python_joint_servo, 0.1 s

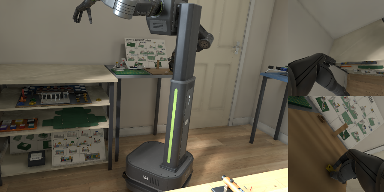R joints -52 22 26 113 1 -44 44, 184 -496 819, -10 -15 -98, 76 -65 2, 1, tips 12 29 105, 14 49 105, 5 37 56, -8 33 50, -17 33 46. L joints -61 74 80 131 80 -76 26, 379 402 1196, 0 0 -100, -100 0 0, 81, tips 13 10 103, 18 -89 104, 3 -90 105, -11 -90 102, -24 -88 86. Torso joints 847. Base. Camera -635 1472 1205, 46 -84 -29, -86 -50 6
right.servo_j([-0.910, 0.389, 0.449, 1.969, 0.009, -0.763, 0.761])
right.gripper.move(0.001)
right.move_thumb(0.012, 0.029, 0.105)
right.move_index(0.014, 0.049, 0.105)
right.move_middle(0.005, 0.037, 0.056)
right.move_ring(-0.008, 0.033, 0.050)
right.move_little(-0.017, 0.033, 0.046)
left.servo_j([-1.064, 1.298, 1.403, 2.286, 1.400, -1.320, 0.460])
left.gripper.move(0.081)
left.move_thumb(0.013, 0.010, 0.103)
left.move_index(0.018, -0.089, 0.104)
left.move_middle(0.003, -0.090, 0.105)
left.move_ring(-0.011, -0.090, 0.102)
left.move_little(-0.024, -0.088, 0.086)
torso.move(0.847)
base.move(0.000, 0.000, 0.000)

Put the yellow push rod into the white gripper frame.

right.servo_j([-0.912, 0.390, 0.451, 1.971, 0.011, -0.763, 0.761])
right.gripper.move(0.000)
right.move_thumb(0.014, 0.041, 0.101)
right.move_index(0.015, 0.038, 0.102)
right.move_middle(0.005, 0.036, 0.055)
right.move_ring(-0.008, 0.034, 0.049)
right.move_little(-0.017, 0.033, 0.045)
left.servo_j([-1.064, 1.299, 1.403, 2.286, 1.400, -1.320, 0.461])
